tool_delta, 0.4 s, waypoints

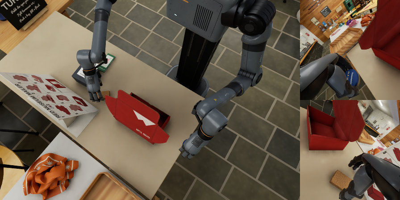R -320 955 415, 1 100 1, 8 1 -100, 76, tips 17 1 124, 28 93 125, 6 93 125, -17 93 121. L 141 890 105, 0 100 0, 66 0 75, 49, tips 16 -9 124, 26 -74 125, 6 -76 125, -14 -67 121. Base. Camera 1821, -4 93 35, 100 4 0

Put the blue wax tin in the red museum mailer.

R500500500500500500499t500500500i500501500m500499500r500500500 L589525501499500489485t502481498i499512498m500508498r500500500 B500500500
